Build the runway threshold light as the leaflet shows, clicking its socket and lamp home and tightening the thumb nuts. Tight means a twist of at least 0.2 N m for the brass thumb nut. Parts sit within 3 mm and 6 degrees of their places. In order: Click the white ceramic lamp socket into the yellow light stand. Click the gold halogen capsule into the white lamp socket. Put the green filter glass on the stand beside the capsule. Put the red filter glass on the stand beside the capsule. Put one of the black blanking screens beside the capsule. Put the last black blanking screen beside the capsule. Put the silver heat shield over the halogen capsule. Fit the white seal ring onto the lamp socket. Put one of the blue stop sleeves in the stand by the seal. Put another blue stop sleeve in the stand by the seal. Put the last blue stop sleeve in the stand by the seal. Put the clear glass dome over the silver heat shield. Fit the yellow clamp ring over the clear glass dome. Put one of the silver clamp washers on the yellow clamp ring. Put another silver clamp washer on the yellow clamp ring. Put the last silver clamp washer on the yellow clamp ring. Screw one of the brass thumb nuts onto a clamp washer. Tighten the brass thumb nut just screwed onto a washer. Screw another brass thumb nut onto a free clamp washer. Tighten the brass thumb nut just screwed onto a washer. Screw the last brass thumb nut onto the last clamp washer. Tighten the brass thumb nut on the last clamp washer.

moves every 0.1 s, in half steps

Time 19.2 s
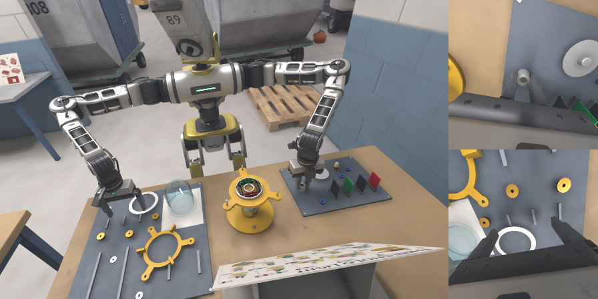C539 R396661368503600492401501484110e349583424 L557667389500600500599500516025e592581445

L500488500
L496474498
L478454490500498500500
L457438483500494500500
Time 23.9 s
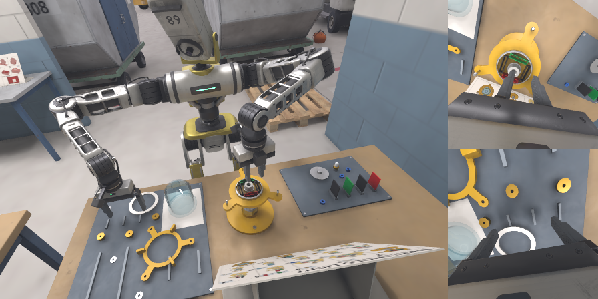C539 R396661368503600492401501484110e349583424 L513629371500600500593500537036e563562418

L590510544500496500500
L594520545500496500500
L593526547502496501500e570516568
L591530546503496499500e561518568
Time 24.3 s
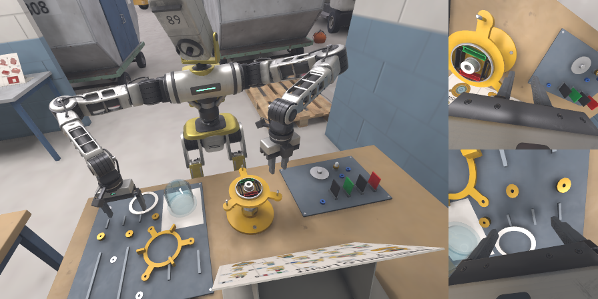C539 R396661368503600492401501484110e349583424 L533633381499600500592501540036e580565431

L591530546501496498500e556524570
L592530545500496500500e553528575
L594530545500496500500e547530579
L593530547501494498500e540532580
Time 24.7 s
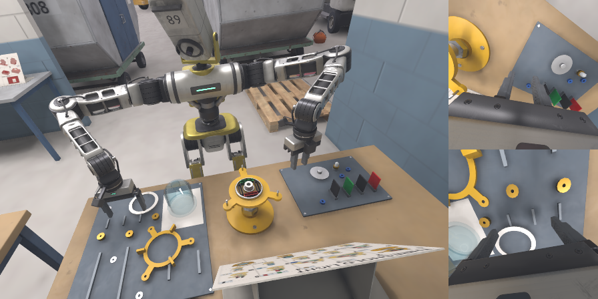C539 R396661368503600492401501484110e349583424 L554640391500600500590501543036e592571448

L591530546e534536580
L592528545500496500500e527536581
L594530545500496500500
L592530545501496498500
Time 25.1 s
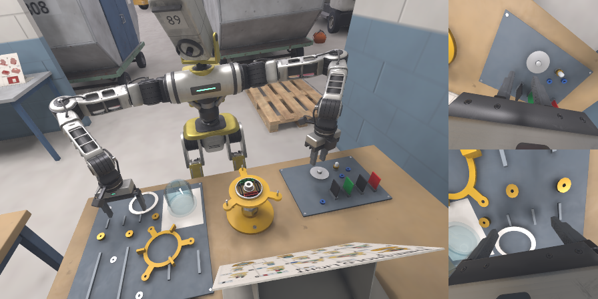C539 R396661368503600492401501484110e349583424 L574647401499600500589501545036e598579466

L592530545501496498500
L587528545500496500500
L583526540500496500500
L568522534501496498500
